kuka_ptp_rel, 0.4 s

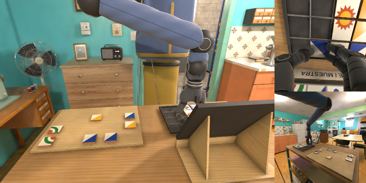R joints 89 6 -111 102 -69 -6 81, 620 141 892, 1 0 -100, -25 97 0, 29, tips 0 -27 176, 15 25 177, -15 25 177. Torso joints 824. Camera 1231 0 1296, -91 -15 -39, -16 99 -2

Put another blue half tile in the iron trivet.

PTP_REL {A1 0.28, A2 0.07, A3 0.25, A4 0.23, A5 -0.24, A6 0.24, A7 0.17}
GRIP(36.9)
SET_thumb({thumb_x 0.0, thumb_y -2.8, thumb_z 1.1})
SET_index({index_x 0.0, index_y 3.2, index_z 0.3})
SET_middle({middle_x 0.0, middle_y 2.1, middle_z 1.0})
